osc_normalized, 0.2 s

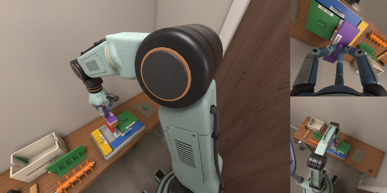R 433 45 226, -1 -3 -100, 2 100 -3, 6, tips 0 -14 145, 5 8 142, -6 8 142. Base. Head -45 40. Camera 34 150 635, 54 -54 -65, -71 -70 0

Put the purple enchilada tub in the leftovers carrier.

[0.028, 0.169, -0.018, -0.003, -0.009, -0.001, 0.86, 0.000, 0.000, 0.000, 0.000, 0.000, 0.000, 0.000, 0.000, 0.000, 0.000, 0.000, 0.000, 0.000, 0.000]
